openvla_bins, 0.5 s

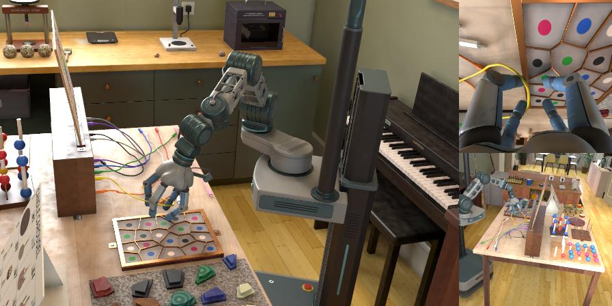R -201 160 1583, -42 85 31, -40 13 -91, 53, tips 0 -38 156, 33 0 158, 0 34 158, -38 0 157. Base. Camera 925, 7 -89 -45

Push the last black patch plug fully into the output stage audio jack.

126 114 122 135 139 107 21 128 144 124 106 128 119 128 107 119 152 128 121 128 128 128
